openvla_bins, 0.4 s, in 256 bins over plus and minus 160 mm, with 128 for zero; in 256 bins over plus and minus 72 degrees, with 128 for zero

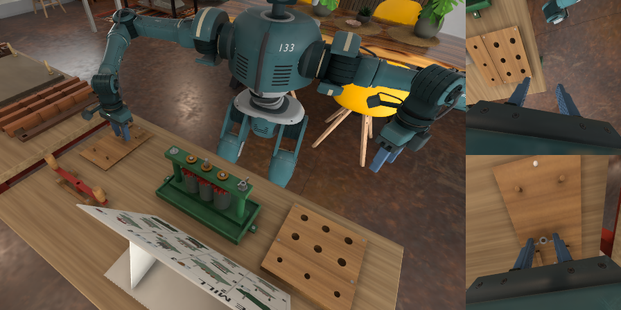R -406 -74 930, -5 70 72, -86 -40 32, 37. L 367 16 618, -5 70 71, 84 -35 41, 52. Base. Camera 1475, 5 -70 -72

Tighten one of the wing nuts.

143 118 99 129 110 110 1 89 125 119 131 91 91 120 128 128 128
